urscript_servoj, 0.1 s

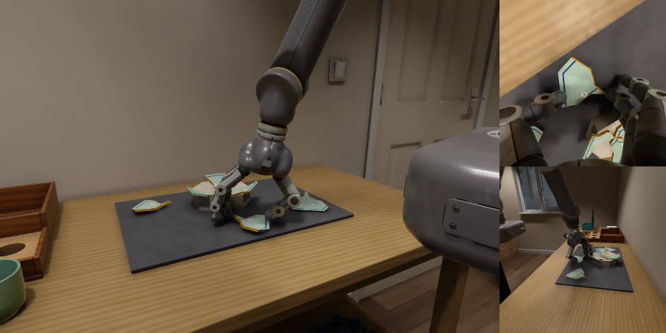R joints 29 37 28 127 -38 15 -20, 518 12 27, 16 14 -98, 73 65 21, 69, tips 0 -39 159, 30 73 178, 0 53 180, -30 73 178. Torso joints 748. Base. Camera 58 429 299, 72 -64 -25, -67 -75 0
servoj([0.5063, 0.6505, 0.4880, 2.2152, -0.6582, 0.2658, -0.3576])
rq_move(140)
set_thumb([0.000, -0.039, 0.159])
set_index([0.030, 0.073, 0.178])
set_middle([0.000, 0.053, 0.180])
set_ring([-0.030, 0.073, 0.178])
set_torso([0.748])
set_base([0.000, 0.000, 0.0000])

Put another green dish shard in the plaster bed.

servoj([0.5121, 0.6481, 0.4932, 2.2174, -0.6566, 0.2669, -0.3606])
rq_move(165)
set_thumb([0.000, -0.035, 0.158])
set_middle([0.000, 0.039, 0.179])
set_base([0.000, 0.000, -0.0001])
